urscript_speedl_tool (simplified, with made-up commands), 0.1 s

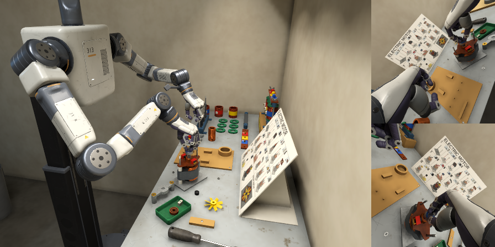R 8 491 899, 3 100 -6, 100 -3 3, 3, tips 15 37 123, 23 54 123, 6 56 123, -10 41 63, -22 40 57. L 35 466 1121, 0 100 0, -73 0 69, 10, tips 17 -29 106, 17 -65 108, 6 -44 74, -10 -40 66, -22 -39 59. Base. Camera 644, 0 39 92, 100 1 0

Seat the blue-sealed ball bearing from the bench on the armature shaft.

right: speedl(in_tool([-0.003, 0.000, 0.000, 0.14, 0.49, -0.02]), a=5)
right: rq_move(249)
right: set_thumb([0.007, 0.040, -0.021])
right: set_index([-0.009, -0.016, -0.008])
right: set_middle([-0.003, -0.026, -0.006])
right: set_ring([0.000, 0.000, 0.000])
right: set_little([0.000, 0.000, 0.000])
left: speedl(in_tool([0.000, 0.000, 0.000, 0.00, 0.00, 0.00]), a=5)
left: rq_move(227)
left: set_thumb([0.000, 0.000, 0.000])
left: set_index([0.000, 0.000, 0.000])
left: set_middle([0.000, 0.000, 0.000])
left: set_ring([0.000, 0.000, 0.000])
left: set_little([0.000, 0.000, 0.000])
set_base([0.000, 0.000, 0.00])
